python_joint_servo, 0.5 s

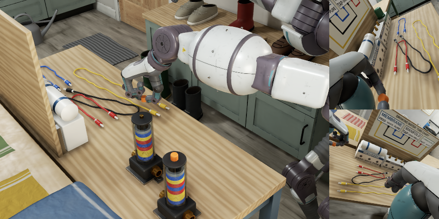R joints 151 86 -63 131 -83 107 -128, 450 -401 344, 0 0 -100, 99 -16 0, 119, tips 21 -14 152, 30 130 154, 6 130 155. L joints 144 21 -99 93 94 -53 25, 768 -153 165, 1 0 -100, -64 77 0, 4, tips 24 -39 133, 27 -71 136, 9 -54 80. Torso joints 318. Camera 1127 786 859, -34 -74 -59, -89 45 -5
right.servo_j([2.637, 1.509, -1.092, 2.294, -1.448, 1.875, -2.225])
right.gripper.move(0.119)
right.move_thumb(0.021, -0.014, 0.152)
right.move_index(0.030, 0.130, 0.154)
right.move_middle(0.006, 0.130, 0.155)
left.servo_j([2.520, 0.373, -1.732, 1.624, 1.635, -0.920, 0.431])
left.gripper.move(0.004)
left.move_thumb(0.024, -0.039, 0.133)
left.move_index(0.027, -0.071, 0.136)
left.move_middle(0.009, -0.054, 0.080)
torso.move(0.318)

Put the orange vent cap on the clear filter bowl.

right.servo_j([2.635, 1.510, -1.093, 2.295, -1.449, 1.874, -2.226])
left.servo_j([2.535, 0.474, -1.675, 1.524, 1.770, -1.013, 0.198])
left.gripper.move(0.000)
left.move_thumb(0.025, -0.045, 0.131)
left.move_index(0.028, -0.064, 0.132)
left.move_middle(0.009, -0.056, 0.078)
torso.move(0.319)
